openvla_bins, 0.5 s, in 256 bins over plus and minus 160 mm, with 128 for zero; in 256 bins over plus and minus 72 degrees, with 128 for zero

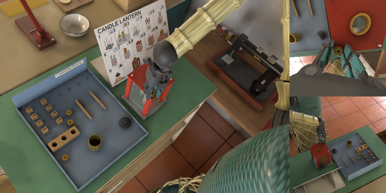R 31 -19 1012, -16 51 84, 92 -22 31, 33. Base. Camera 1056, 17 -51 -85

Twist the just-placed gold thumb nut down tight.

128 128 128 145 76 42 74 128 128 128
